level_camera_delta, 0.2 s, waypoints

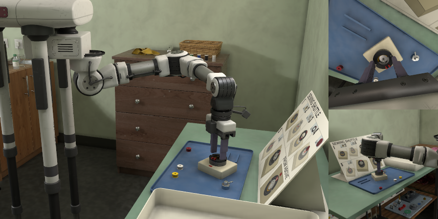R 189 487 1090, 0 100 0, 39 0 -92, 48. Base. Camera 558, 1 30 95, 100 -2 0

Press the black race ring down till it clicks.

R500500500500500500475
